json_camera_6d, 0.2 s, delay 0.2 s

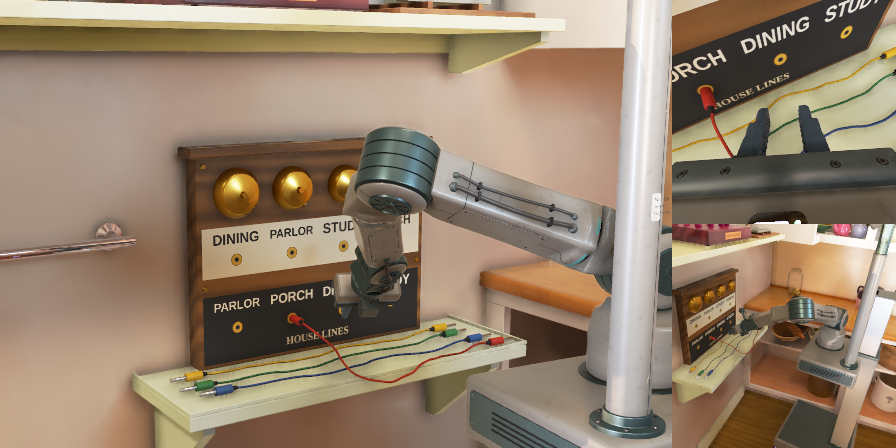R 37 157 1752, -16 46 87, 98 -3 20, 30. Base. Camera 551, 0 -99 -17
{"arm": {"position": [0.037, 0.157, 1.752], "rotation": [-0.112, -0.888, 0.446, 0.980, -0.025, 0.196], "gripper": 0.030}, "base": [0.000, 0.000, 0.000]}

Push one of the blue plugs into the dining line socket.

{"arm": {"position": [0.138, 0.164, 1.801], "rotation": [0.142, -0.885, 0.444, 0.973, 0.042, -0.226], "gripper": 0.030}, "base": [0.000, 0.000, 0.000]}
